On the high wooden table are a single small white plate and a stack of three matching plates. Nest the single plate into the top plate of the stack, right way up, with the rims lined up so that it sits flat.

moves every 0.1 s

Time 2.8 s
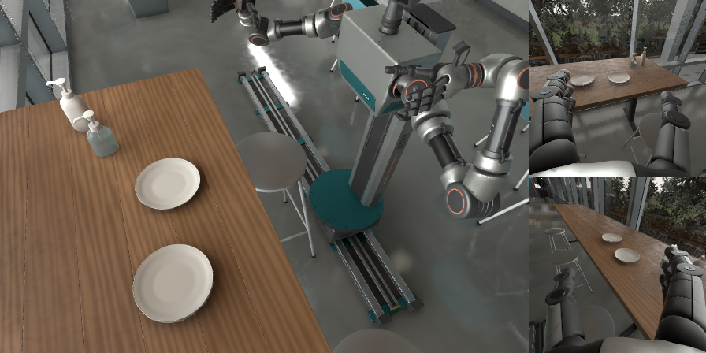C552 R475647531478515404403484519126t500425645i523574647m500574647r477574647e494711625 L582632424401513493494507600126t500576645i523426647m500426647r477426647e639695384

hold
B500503500
B500512502
B500524503
B500536505
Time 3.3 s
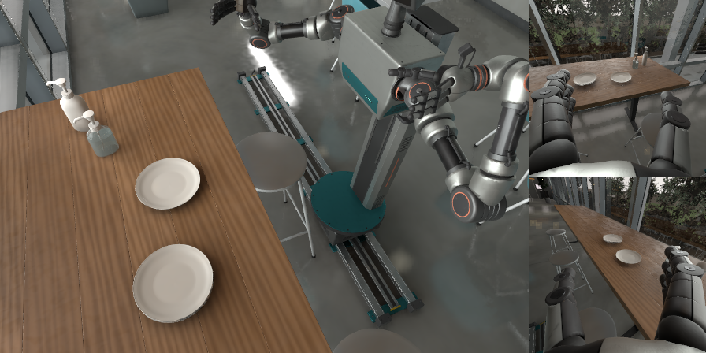C552 R477647525479515403403484519126t500425645i523574647m500574647r477574647e496711620 L585632419401513492493508599126t500576645i523426647m500426647r477426647e642695379

B500546506
B500554507
B500560508
B501563508
B502565508
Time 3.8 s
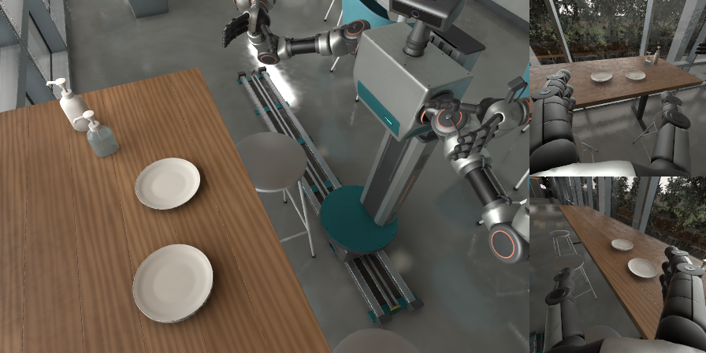C552 R489647491482515403403483516126t500425645i523574647m500574647r477574647e505711589 L601632387401513489490507599126t500576645i523426647m500426647r477426647e657695352

B502564508
B502560508
B502554507
B502546506
B502537505
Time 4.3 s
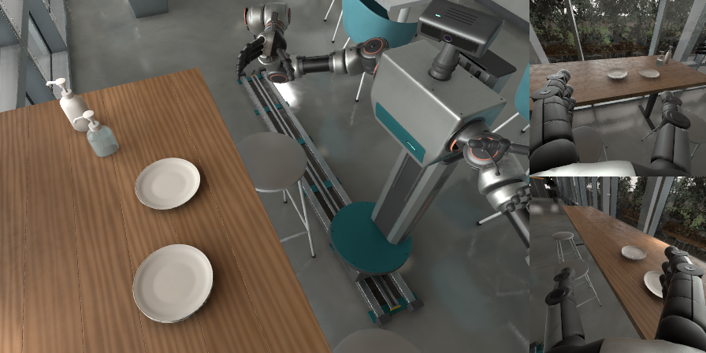C552 R501647458484516403402483513126t500425645i523574647m500574647r477574647e514711556 L615632358402513487487507599126t500576645i523426647m500426647r477426647e673695324

B501526504
B500514502
hold
hold
hold
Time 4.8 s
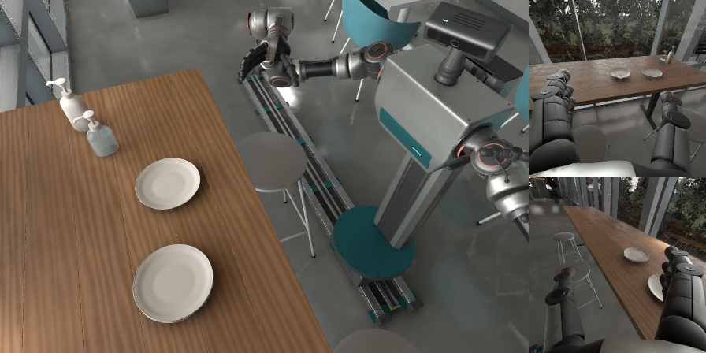C552 R503647454485515402402484513126t500425645i523574647m500574647r477574647e516711549 L617632354402513486487507599126t500576645i523426647m500426647r477426647e677695317

hold
hold
hold
hold
hold
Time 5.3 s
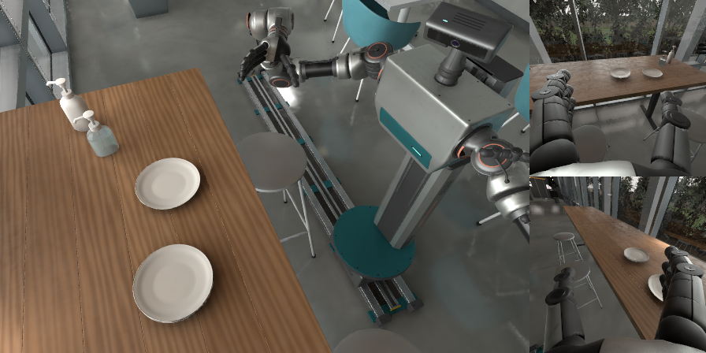C552 R503647453485516402402483513126t500425645i523574647m500574647r477574647e516711549 L618632353402513486487507599126t500576645i523426647m500426647r477426647e677695317

hold
hold
R498501500499502496500t500505500i500495500m500495500r500495500 L488507499506499500500t500495500i500505500m500505500r500505500
R494503501498505491500t500510500i500490500m500490500r500490500 L474513500513499500500t500489500i500511500m500511500r500511500
R489506503497507487500t500511500i500489500m500489500r500489500 L462519502519498500500t500488500i500512500m500512500r500512500
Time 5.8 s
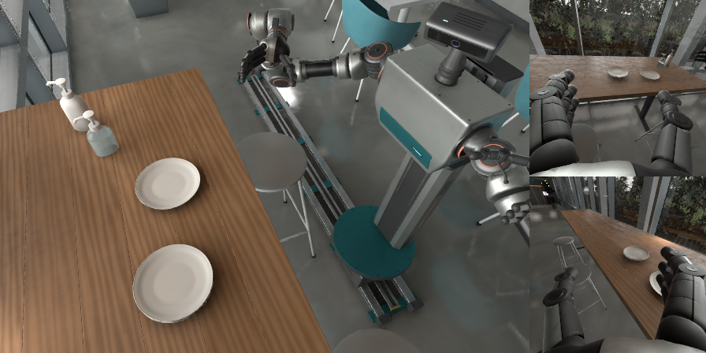C552 R501648454481515403402493518117t500431646i523566647m500566647r477566647e517712549 L610636354402515487486494599117t500569645i523434647m500434647r477434647e676696317

R486508503496508484500t500503501i500501500m500501500r500501500 L455523503522497500500t500497501i500501500m500501500r500501500
R486508502495509483500t500510502i500497501m500497501r500497501 L452524503523496500500t500490502i500504501m500504501r500504501
R485509501495510483500t500500499i500497499m500497499r500497499 L452523504523496501500t500500499i500502500m500502500r500502500
R484510501495510484500t500501498i500497499m500497499r500497499 L452523505522496501500t500499499
R483511501495510484500t500500498i500498499m500498499r500498499 L452523506521495501500t500500498e500483498
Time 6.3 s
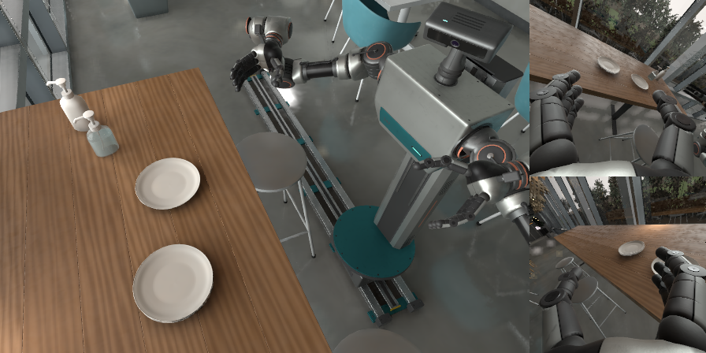C552 R493653455469514406409525533108t500436645i523562647m500562647r477562647e519715552 L584649356403521486478454586107t500564646i523439647m500439647r477439647e676696317

R482511501494510484500t500506501i500497501m500497501r500497501 L451522507520495501500t500493501i500503500m500503500r500503500e482487495
R481512501494510484500t500516502i500491501m500491501r500491501 L451521507519495502500t500500499i500500499m500500499r500500499e456502495
R480514500494511485500t500499500i500499500m500499500r500499500 L450521508518494502500t500496501i500502500m500502500r500502500
R479514499493511485500t500504500i500497500m500497500r500497500 L450522510517494502500t500502499i500499500m500499500r500499500
R479514500493511485500t500493498i500504499m500504499r500504499e503511494 L450521511517494502500i500499500m500499500r500499500
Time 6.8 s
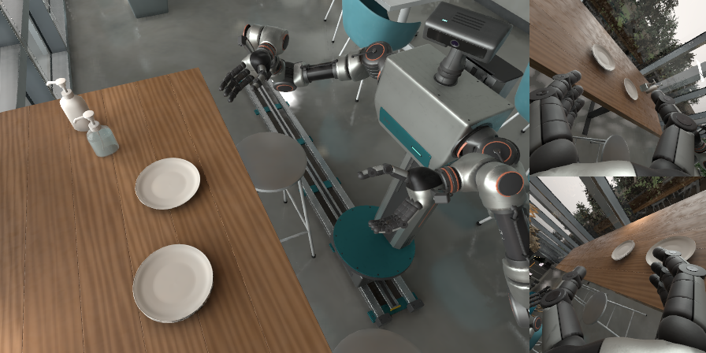C552 R481660455455514412429555544097t500442646i523557647m500557647r477557647e521720552 L557661360404524484472427563103t500561646i523440647m500440647r477440647e653698316

R479514501493511486500 L451520512516494502500
R478515501493512486500 L451519513515493502500
R477516500492512486500 L451519513514493502500
R476516500492512487500 L450519514514493503500
R476516501492513487500 L450519514513493503500
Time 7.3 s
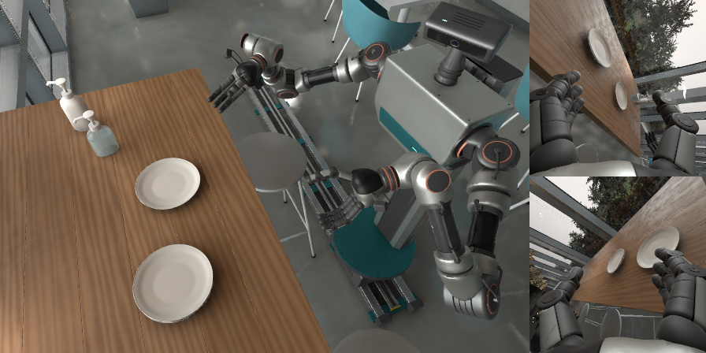C552 R469668456440515421457577547104t500438645i523560646m500560646r477560646e522725548 L530672368405525479469412536105t500562645i523440647m500440647r477440647e624709325

R476516501491513488500 L451518515512493503500
R476517501491513488500 L451517516511493504500
R476518502491513488500 L451517517510493504500
R475518502490513489500e505515482 L451518518510493504500
R475518502490514490500 L451517520510493504500e470492520
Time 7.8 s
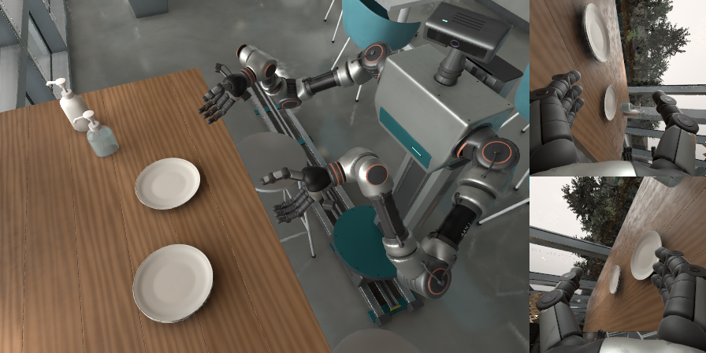C552 R455678457427516434486591538105t500438645i523560646m500560646r477560646e525732541 L503681377407524473471405514105t500562645i523440647m500440647r477439647e603718341

R476519501490514490500 L451516521509493504500e476455501
R477518502489514491500 L452515520507493505500e477431496
R477519502489514491500 L452516519507493505500e473427507
R477519503489514491500 L452515519507493504500e470436520
R477519503489514492500 L453514520506494503500e468448533
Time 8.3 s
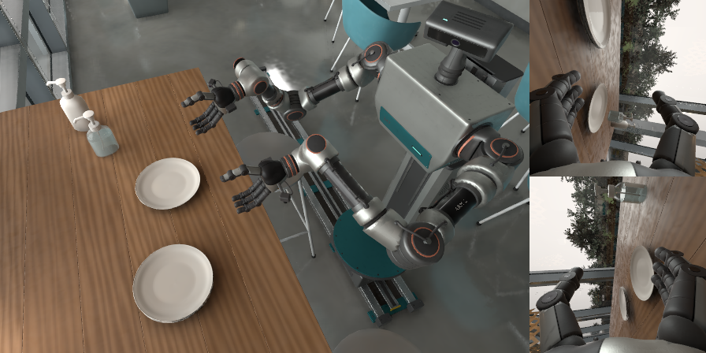C552 R441688458415518451510598519105t500438645i523560646m500560646r477560646e528739530 L477690388409520463479402497105t500562645i523440647m500440647r477439647e589688346

R481517501490512494500e505509482 L461511518505495503500e472464534
R485514500493510495500e497499501 L471508513503496503500e479478530
R493506500496506498500e495493510 L484503507502498501500e488488518
L495500502501499500500
R501499500
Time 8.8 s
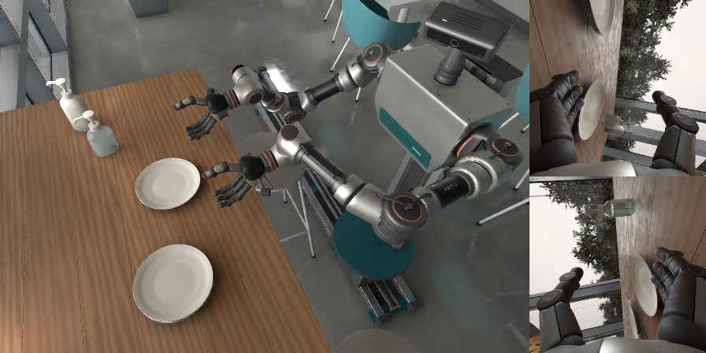C552 R436693459410519460517598508105t500438645i523560646m500560646r477560646e528740529 L466693393411519459483402492105t500562645i523440647m500440647r477439647e579677359

hold
hold
hold
R500500500 L499499501
hold
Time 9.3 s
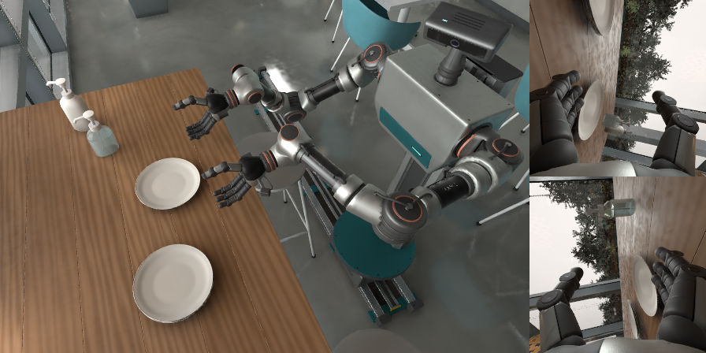C552 R436693459410519460517598508105t500438645i523560646m500560646r477560646e528739529 L466693393411519459483402492105t500562645i523440647m500440647r477439647e579677359

hold
L500501500
hold
hold
Re496494510
Re489482527
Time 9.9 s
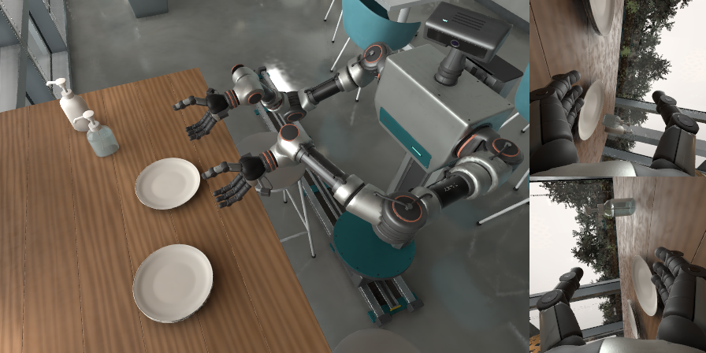C552 R436693459410519460517598508105t500438645i523560646m500560646r477560646e528739530 L466693393411519459483402492105t500562645i523440647m500440647r477439647e579677359

R500499500e485473537
Re485468537
Re487465535
Re489463532
Re490462528
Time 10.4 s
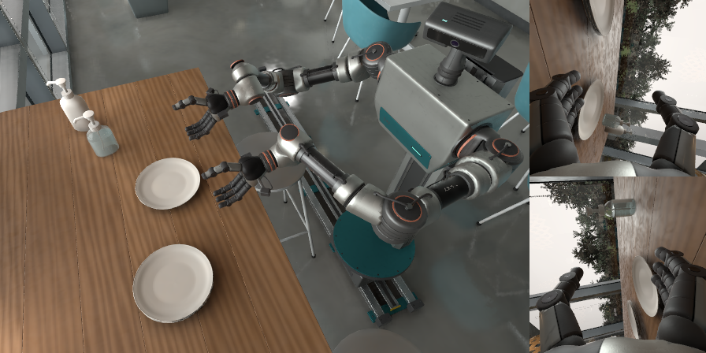C552 R436692459410518460517598508105t500438645i523560646m500560646r477560646e521722549 L466693393411519459483402492105t500562645i523440647m500440647r477439647e579677359

Re491461523
Re493462520
Re494462516
Re495462513
Re496463510
